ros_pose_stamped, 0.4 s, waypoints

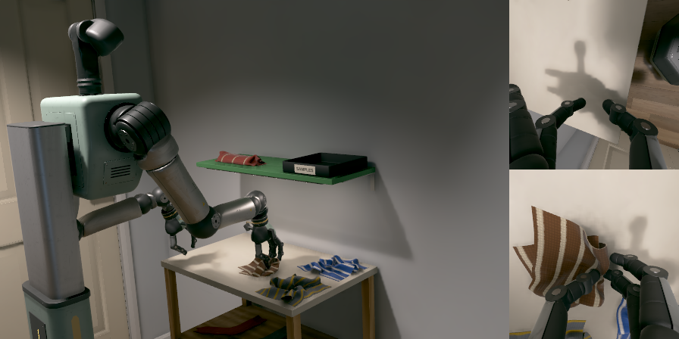R 632 -64 31, 18 0 -98, 98 3 18, 0, tips 0 0 141, 23 32 147, 0 16 148, -23 33 146. L 467 200 68, 37 -5 -93, -93 -1 -37, 25, tips 0 22 145, 23 -103 129, 0 -20 147, -23 -103 129. Base. Camera -614 -1416 701, 66 73 -18, 74 -67 -6
right_pose: {position: {x: 0.6316, y: -0.0644, z: 0.0310}, orientation: {x: 0.693, y: 0.715, z: 0.064, w: 0.067}}
right_gripper: {position: 0.0000}
right_thumb: {thumb_x: 0.0000, thumb_y: -0.0002, thumb_z: 0.1413}
right_index: {index_x: 0.0230, index_y: 0.0324, index_z: 0.1467}
right_middle: {middle_x: 0.0000, middle_y: 0.0157, middle_z: 0.1482}
right_ring: {ring_x: -0.0230, ring_y: 0.0328, ring_z: 0.1463}
left_pose: {position: {x: 0.4670, y: 0.2002, z: 0.0679}, orientation: {x: -0.695, y: 0.693, z: -0.153, w: 0.114}}
left_gripper: {position: 0.0246}
left_thumb: {thumb_x: 0.0000, thumb_y: 0.0220, thumb_z: 0.1452}
left_index: {index_x: 0.0230, index_y: -0.1027, index_z: 0.1292}
left_middle: {middle_x: 0.0000, middle_y: -0.0203, middle_z: 0.1466}
left_ring: {ring_x: -0.0230, ring_y: -0.1026, ring_z: 0.1292}
base: {forward: 0.0000, left: 0.0000, turn_left: 0.000}

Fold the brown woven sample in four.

right_pose: {position: {x: 0.6337, y: -0.0647, z: 0.0302}, orientation: {x: 0.693, y: 0.715, z: 0.064, w: 0.068}}
right_thumb: {thumb_x: 0.0000, thumb_y: 0.0012, thumb_z: 0.1379}
right_index: {index_x: 0.0230, index_y: 0.0250, index_z: 0.1467}
right_middle: {middle_x: 0.0000, middle_y: 0.0081, middle_z: 0.1440}
right_ring: {ring_x: -0.0230, ring_y: 0.0254, ring_z: 0.1463}
left_pose: {position: {x: 0.4669, y: 0.2002, z: 0.0680}, orientation: {x: -0.695, y: 0.693, z: -0.153, w: 0.114}}
left_gripper: {position: 0.0242}
left_thumb: {thumb_x: 0.0000, thumb_y: 0.0218, thumb_z: 0.1452}
left_index: {index_x: 0.0230, index_y: -0.1028, index_z: 0.1292}
left_middle: {middle_x: 0.0000, middle_y: -0.0199, middle_z: 0.1465}
left_ring: {ring_x: -0.0230, ring_y: -0.1031, ring_z: 0.1287}
